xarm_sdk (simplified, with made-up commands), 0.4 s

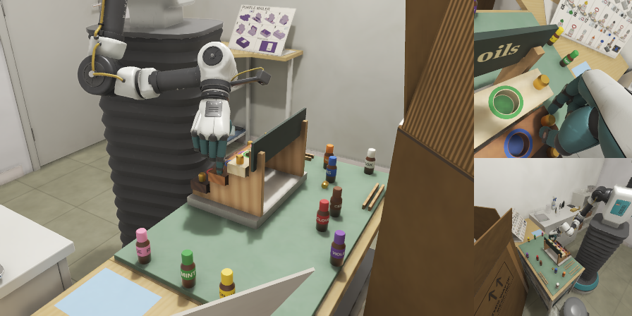R 312 -416 125, 0 0 -100, 24 -97 0, 10, tips 15 30 124, 16 65 125, 7 44 64, -10 42 58, -22 41 52. Base. Camera 577 -1140 513, -27 86 -43, 95 30 0
arm.set_servo_cartesian([311.8, -416.1, 124.7, -180.0, 0.1, 13.6])
arm.set_gripper_position(87)
arm.move_thumb(14.7, 29.8, 124.2)
arm.move_index(15.6, 64.9, 125.3)
arm.move_middle(6.7, 44.3, 64.4)
arm.move_ring(-10.2, 41.8, 57.6)
arm.move_little(-22.0, 41.2, 52.2)
base.move(0.0, 0.0, 0.0)

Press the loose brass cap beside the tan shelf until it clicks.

arm.set_servo_cartesian([313.2, -424.1, 143.6, -180.0, 0.0, 13.6])
arm.set_gripper_position(101)
arm.move_thumb(14.7, 28.6, 124.2)
arm.move_index(14.6, 66.0, 125.3)
arm.move_middle(6.7, 43.5, 73.3)
arm.move_ring(-10.2, 40.3, 63.6)
arm.move_little(-21.8, 40.1, 57.6)
